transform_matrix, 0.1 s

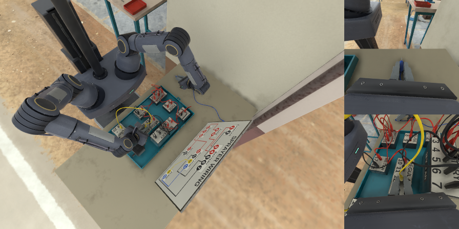R 426 -55 65, -19 67 -72, 96 27 0, 10. L 318 345 16, -83 9 -55, 11 99 0, 10. Base. Camera 689 -186 946, -22 31 -93, 73 68 5
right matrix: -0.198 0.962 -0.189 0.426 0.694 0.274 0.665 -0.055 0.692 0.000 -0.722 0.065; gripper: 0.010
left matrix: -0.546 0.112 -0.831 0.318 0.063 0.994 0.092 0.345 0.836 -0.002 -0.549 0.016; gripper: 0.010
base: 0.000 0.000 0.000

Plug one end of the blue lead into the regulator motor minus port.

right matrix: -0.198 0.962 -0.189 0.427 0.695 0.274 0.665 -0.055 0.691 0.000 -0.722 0.065; gripper: 0.026
left gripper: 0.000
